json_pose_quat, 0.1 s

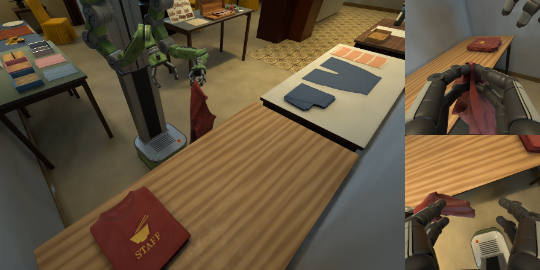R 472 -98 1150, 54 1 -84, -27 -94 -18, 89, tips 19 -53 146, 18 53 146, -18 53 147, -18 -53 146. L 524 62 1087, 60 -76 -26, -80 -55 -24, 0, tips 18 8 144, 18 -7 143, -18 -7 144, -18 8 144. Base. Camera 1293 -610 1694, -52 48 -71, 69 72 -2
{"right": {"position": [0.472, -0.098, 1.150], "rotation": [0.050, -0.946, 0.159, -0.278], "gripper": 0.089, "thumb": [0.019, -0.053, 0.146], "index": [0.018, 0.053, 0.146], "middle": [-0.018, 0.053, 0.147], "ring": [-0.018, -0.053, 0.146]}, "left": {"position": [0.524, 0.062, 1.087], "rotation": [0.193, 0.665, -0.434, 0.577], "gripper": 0.000, "thumb": [0.018, 0.008, 0.144], "index": [0.018, -0.007, 0.143], "middle": [-0.018, -0.007, 0.144], "ring": [-0.018, 0.008, 0.144]}, "base": [0.000, 0.000, 0.000]}

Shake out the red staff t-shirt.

{"right": {"position": [0.472, -0.107, 1.145], "rotation": [0.053, -0.943, 0.173, -0.279], "ring": [-0.018, -0.052, 0.146]}, "left": {"position": [0.525, 0.065, 1.095], "rotation": [0.164, 0.670, -0.449, 0.568], "thumb": [0.018, -0.017, 0.128], "index": [0.018, 0.030, 0.117], "middle": [-0.018, 0.030, 0.117], "ring": [-0.018, -0.030, 0.117]}}
